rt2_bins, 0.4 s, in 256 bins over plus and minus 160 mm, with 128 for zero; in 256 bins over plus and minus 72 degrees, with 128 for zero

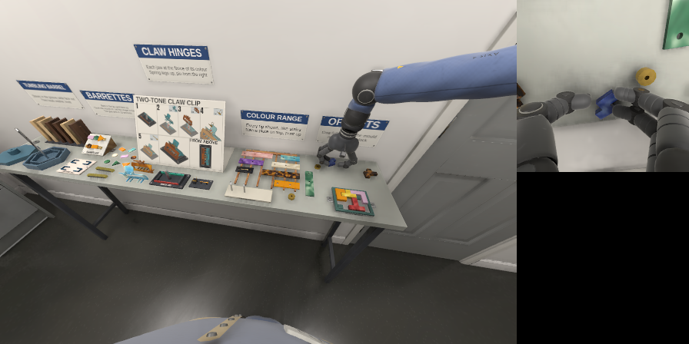R 784 -240 13, 17 -1 -99, 24 97 3, 33, tips 0 -29 159, 15 26 160, -15 26 160. Base. Camera 138 7 541, 71 11 -69, 15 -99 0

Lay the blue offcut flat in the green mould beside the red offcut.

0 134 133 132 129 134 125 190 128 127 128 128 130 128 128 130 128 128 128 128
